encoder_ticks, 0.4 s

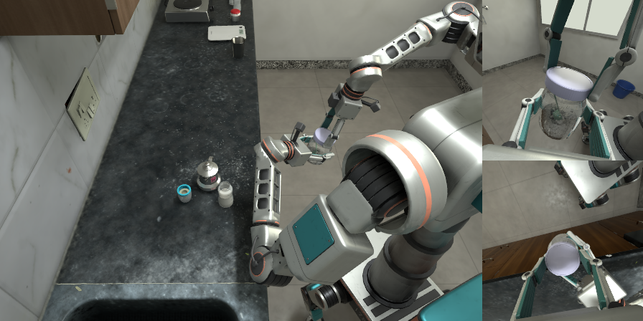R joints 101 4 -100 104 -115 80 -164, 430 98 191, 14 20 -97, -88 47 -3, 76. L joints 7 33 -17 118 -117 81 -82, 438 100 124, 12 -90 -43, -99 -9 -10, 79. Torso joints 349. Camera -219 725 986, 62 -29 -73, -43 -90 -1
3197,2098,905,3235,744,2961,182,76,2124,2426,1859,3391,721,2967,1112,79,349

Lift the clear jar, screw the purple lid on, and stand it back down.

3197,2098,904,3231,746,2962,176,66,2135,2428,1856,3387,729,2963,1085,69,349
